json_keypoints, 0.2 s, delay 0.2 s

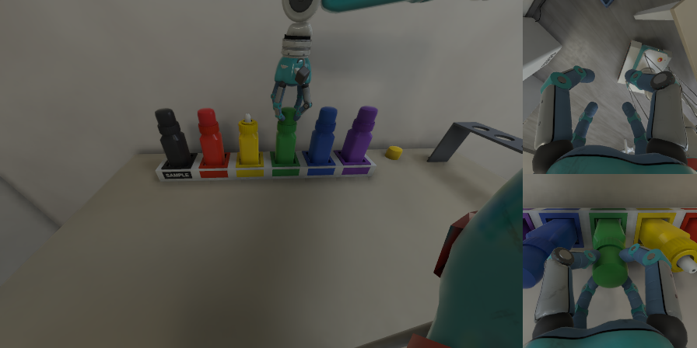R 455 -385 181, 5 -1 -100, 99 16 4, 36, tips 0 -24 121, 24 0 121, 0 25 122, -25 0 121. L 276 440 249, -2 0 -100, 86 -51 -2, 54, tips 0 34 123, 34 0 123, 0 -33 123, -34 0 123. Base. Head -38 38. Camera 141 -52 336, 62 -49 -61, -62 -79 0
{"right": {"points": [449.8, -384.2, 300.7, 428.0, -389.9, 179.6, 482.9, -381.0, 182.1], "thumb": [0.0, -23.9, 120.7], "index": [24.3, 0.0, 120.9], "middle": [0.0, 25.1, 121.8], "ring": [-24.8, 0.0, 121.0]}, "left": {"points": [279.0, 440.6, 368.6, 307.9, 421.6, 247.9, 244.3, 458.9, 249.3], "thumb": [0.0, 33.7, 122.8], "index": [33.6, 0.0, 122.8], "middle": [0.0, -33.4, 123.1], "ring": [-33.9, 0.0, 123.2]}, "base": [0.0, 0.0, 0.000], "head": [-0.664, 0.664]}

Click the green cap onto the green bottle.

{"right": {"points": [451.5, -384.6, 296.1, 427.0, -390.3, 175.3, 484.0, -381.0, 177.1], "thumb": [0.0, -25.1, 120.8], "index": [25.8, 0.0, 121.4], "middle": [0.0, 26.8, 122.2], "ring": [-26.3, 0.0, 121.4]}, "left": {"points": [281.9, 439.2, 368.9, 310.4, 420.4, 248.1, 246.8, 457.8, 249.7], "thumb": [0.0, 34.6, 122.6], "index": [33.5, 0.0, 122.9], "middle": [0.0, -33.3, 123.2], "ring": [-33.8, 0.0, 123.2]}, "head": [-0.662, 0.664]}
